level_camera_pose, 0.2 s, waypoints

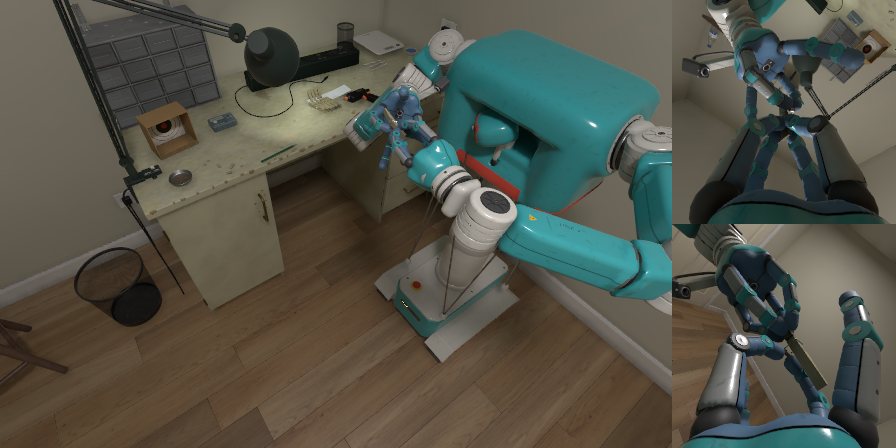R 105 391 544, -30 -10 -95, -95 -10 31, 5, tips 0 -9 111, 76 0 121, 0 10 112, -76 0 122. L 118 376 521, -44 -4 90, -15 99 -3, 4, tips 0 9 123, 5 0 123, 0 -8 123, -6 0 123. Camera 1540, 0 77 64, 100 -1 0
R526598386470490405405490531005t500500500i500500500m500500500r500500500 L529594380456496590485599497004t500500500i500500500m500500500r500500500

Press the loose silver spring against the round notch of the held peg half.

R526598386470490405405490531007t500498500m500501499 L529594380456496590485599497000t502481488i483500489m505525482r510503495
